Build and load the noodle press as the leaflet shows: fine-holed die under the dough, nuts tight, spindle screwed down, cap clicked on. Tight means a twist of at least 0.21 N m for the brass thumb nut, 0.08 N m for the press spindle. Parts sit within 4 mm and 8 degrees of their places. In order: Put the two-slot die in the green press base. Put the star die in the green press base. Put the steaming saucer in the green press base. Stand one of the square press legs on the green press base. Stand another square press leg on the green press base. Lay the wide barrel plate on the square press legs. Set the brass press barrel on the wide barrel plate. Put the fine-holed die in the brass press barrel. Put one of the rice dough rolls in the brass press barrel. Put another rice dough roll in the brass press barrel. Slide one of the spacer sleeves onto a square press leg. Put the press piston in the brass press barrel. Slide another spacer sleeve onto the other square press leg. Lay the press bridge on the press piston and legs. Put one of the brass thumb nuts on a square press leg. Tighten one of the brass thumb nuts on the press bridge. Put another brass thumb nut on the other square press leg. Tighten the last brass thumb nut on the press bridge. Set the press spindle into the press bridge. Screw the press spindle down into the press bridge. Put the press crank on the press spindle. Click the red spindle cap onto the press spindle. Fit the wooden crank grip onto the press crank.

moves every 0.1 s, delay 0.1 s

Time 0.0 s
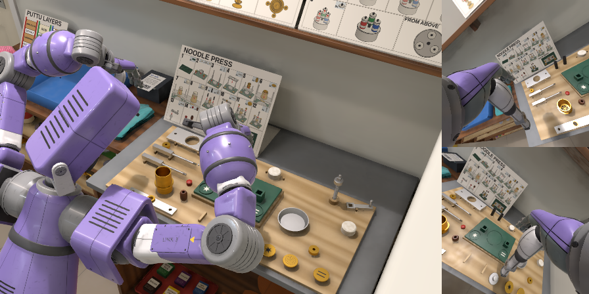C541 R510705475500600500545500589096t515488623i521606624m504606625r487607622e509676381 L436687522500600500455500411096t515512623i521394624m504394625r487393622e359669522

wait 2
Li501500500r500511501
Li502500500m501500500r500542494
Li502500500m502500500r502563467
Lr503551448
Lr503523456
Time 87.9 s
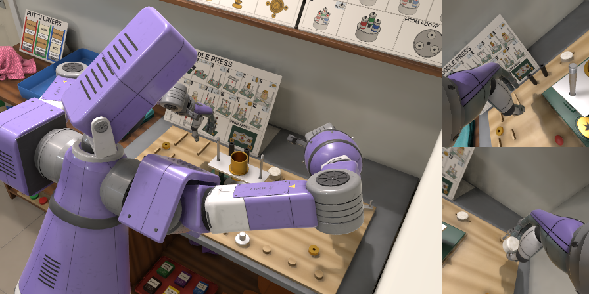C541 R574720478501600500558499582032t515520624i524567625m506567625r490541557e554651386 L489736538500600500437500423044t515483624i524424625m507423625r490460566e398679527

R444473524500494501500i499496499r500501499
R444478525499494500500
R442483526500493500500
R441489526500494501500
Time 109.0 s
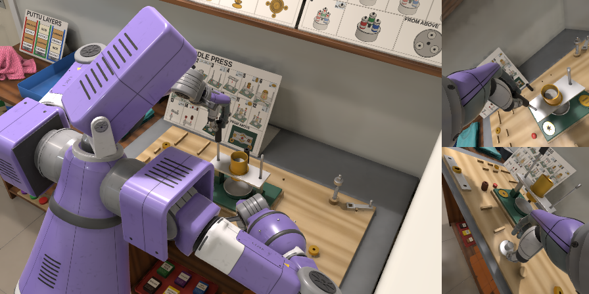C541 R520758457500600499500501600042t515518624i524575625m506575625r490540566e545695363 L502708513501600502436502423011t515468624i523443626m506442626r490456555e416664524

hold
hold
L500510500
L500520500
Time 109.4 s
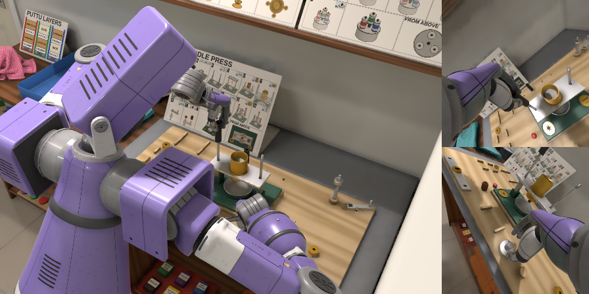C541 R520758457500600499500501600042t515518624i524575625m506575625r490540566e545695363 L502708513501600502436502423011t515468624i523443626m506442626r490456555e416664524

L500526500
L500528500e500512501
L500528500
L500528500
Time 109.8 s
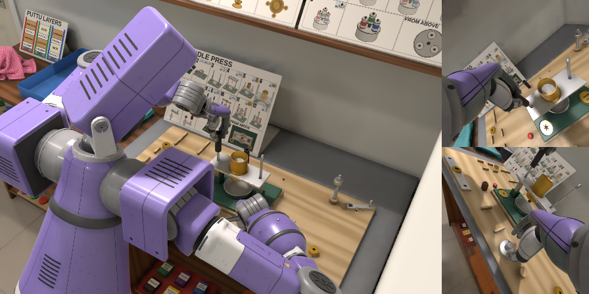C541 R520759457500600499500501600042t515518624i524575625m506575625r490540566e545695363 L502719513501600502436502423011t515468624i523443626m506442626r490456555e417669525

L500523499
L499517500t498488496m500507496
L500508500
hold
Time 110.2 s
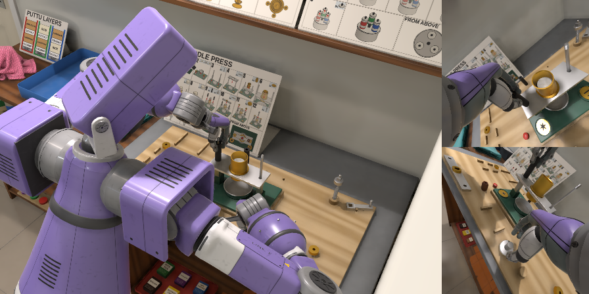C541 R520758457500600499500501600042t515518624i524575625m506575625r490540566e545695363 L502728513501600502436502423011t514468624i523443625m506442625r490456555e417675525

Lt499489497i499505498m500506497
Lt500491498i500503499m500506498
R500501500t500503500i500498500m500498500 Lt500493498m500504498
R500503501t500505500i500496500m500496500 Lt500498500i500501500m500502500
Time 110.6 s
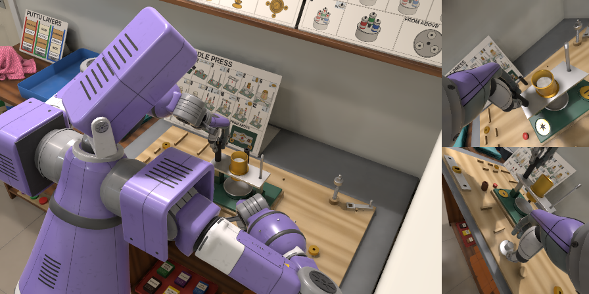C541 R520758457500600499500501600042t515518624i524575625m506575625r490540566e545695363 L502728513501600502436502423011t514469624i524443625m506441625r490456555e417675525

R500505502i500496500m500496500 Lt500500499i499499500m500499500
R501508502t500504500i500496500m500496500 Lt500501500i499499500
R501511501t500504500i500496500m500496500 Lt500501500i500498500m500498500
R500510500501499499500t500504500i500496500m500496500 L500494500t500502500i500497500m500498500
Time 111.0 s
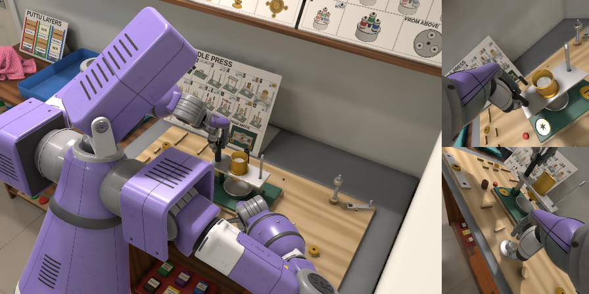C541 R520761457500600499500501600031t515523624i524570625m506570625r490540566e545697364 L502728513501600502436502423015t514471624i523442626m506440626r490456555e417675525

R500508500t500504500i500496500m500496500 L500488501t500505500i500492500m500493500r500501502
R500504500500500500500t500504500i500496500m500496500 L499484503t501510500i500486500m500488500r500502506
Rt500504500i500496500m500496500 L498487507500503500500t501512500i500485500m500487500r500503506
Rt500504500i500496500m500496500 L496500518500510500500t501507500r500502507e481496504
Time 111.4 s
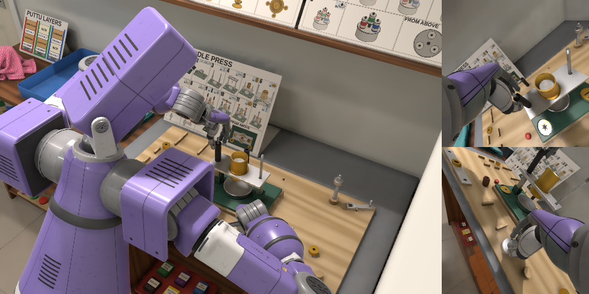C541 R520764457500600500499500600022t515528624i524565625m506565625r490540566e544699363 L502723514501600502436502423032t514478624i523431626m506430626r490458559e416673525

Rt500504500i500496500m500496500 L494516529499517501500r500501505
Rt500504500i500496500m500496500 L492526536499523501500
Rt500505500i500495500m500496500 L492529536499525501500r500500502
Rt499500500i499495500m500496500 L493524529499519500500
